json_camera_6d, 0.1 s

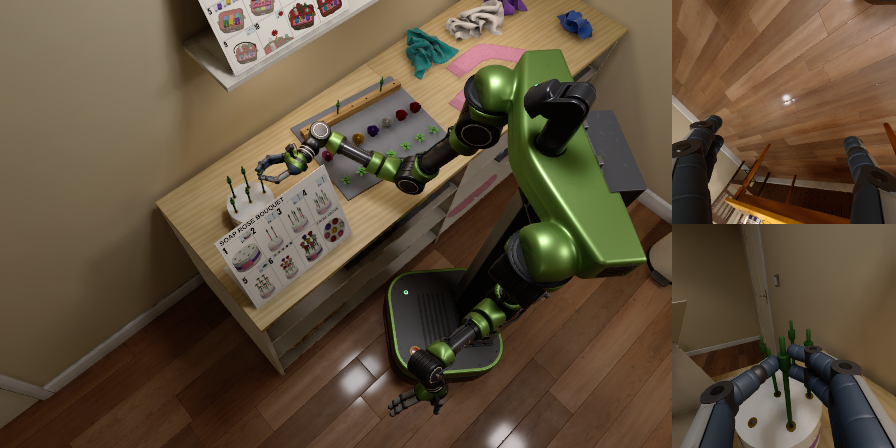R -243 -165 1609, -94 34 -6, -33 -84 44, 6, tips 0 -12 145, 12 12 147, -12 10 146. L 238 560 1473, -31 74 60, 94 14 31, 126, tips 0 75 145, 12 -74 147, -12 -74 147. Base. Camera 2367, 1 -47 -88
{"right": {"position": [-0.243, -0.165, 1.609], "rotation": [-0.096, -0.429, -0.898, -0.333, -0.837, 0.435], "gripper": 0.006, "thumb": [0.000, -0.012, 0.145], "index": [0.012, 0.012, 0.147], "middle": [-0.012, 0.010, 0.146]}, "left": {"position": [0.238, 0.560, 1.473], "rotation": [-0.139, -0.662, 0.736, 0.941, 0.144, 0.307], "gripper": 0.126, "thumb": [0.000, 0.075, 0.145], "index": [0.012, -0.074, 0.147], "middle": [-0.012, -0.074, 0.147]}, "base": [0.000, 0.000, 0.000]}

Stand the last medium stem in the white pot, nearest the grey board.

{"right": {"position": [-0.243, -0.164, 1.612], "rotation": [-0.093, -0.427, -0.899, -0.333, -0.838, 0.432], "gripper": 0.000, "thumb": [0.000, 0.009, 0.135], "index": [0.012, -0.009, 0.137], "middle": [-0.012, -0.008, 0.137]}, "left": {"position": [0.238, 0.560, 1.473], "rotation": [-0.140, -0.663, 0.736, 0.940, 0.144, 0.309], "gripper": 0.126, "thumb": [0.000, 0.075, 0.145], "index": [0.012, -0.074, 0.147], "middle": [-0.012, -0.074, 0.147]}, "base": [0.000, 0.000, 0.000]}
